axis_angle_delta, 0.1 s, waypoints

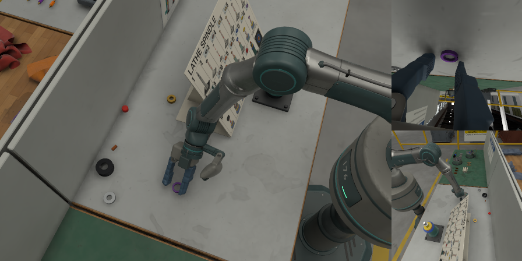R 640 -8 28, 24 62 -75, -86 49 13, 45. Base. Camera 591 341 1116, 0 -46 -89, -100 -2 1

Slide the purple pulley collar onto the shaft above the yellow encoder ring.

position: 0.0 -0.1 -1.0; rotation: -0.59 -0.26 -0.77 0.1
base: 0.0 0.0 0.0
